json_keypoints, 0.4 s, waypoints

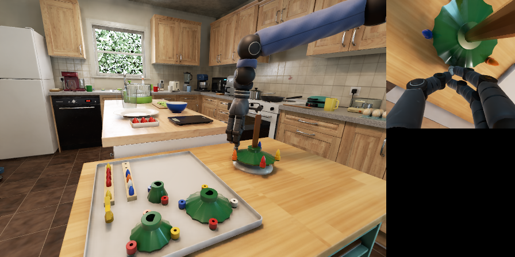R 759 -363 79, 2 4 -100, -24 97 3, 0, tips 0 -9 176, 15 14 178, -15 2 174. Base. Camera 370 261 318, 69 -67 -26, -69 -72 3
{"arm": {"points": [755.9, -367.5, 198.7, 761.1, -372.9, 78.5, 756.3, -353.4, 79.1], "thumb": [0.0, -8.6, 176.0], "index": [15.2, 14.1, 177.6], "middle": [-15.2, 2.2, 174.3]}, "base": [0.0, 0.0, 0.000]}

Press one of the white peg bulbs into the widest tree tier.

{"arm": {"points": [755.3, -368.5, 182.8, 760.4, -374.0, 62.6, 755.7, -354.6, 63.2], "thumb": [0.0, 9.2, 166.2], "index": [15.2, -2.2, 171.4], "middle": [-15.2, -4.4, 170.8]}}
